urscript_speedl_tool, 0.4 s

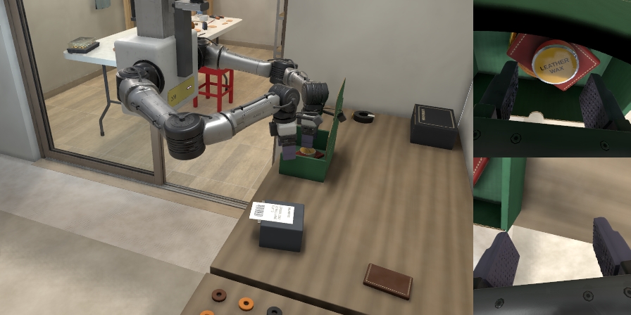R 175 603 1137, 14 99 2, 7 1 -100, 82. L 274 641 1281, 2 100 -1, -35 0 -94, 68. Base. Camera 739, 1 49 87, 100 -3 0

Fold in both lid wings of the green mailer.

speedl(in_tool([0.049, 0.049, -0.020, 0.04, 0.69, -0.06]), a=5) # right
rq_move(158) # right
speedl(in_tool([-0.002, -0.101, -0.081, -0.16, 0.59, 0.23]), a=5) # left
rq_move(213) # left
set_base([0.000, 0.000, 0.000])
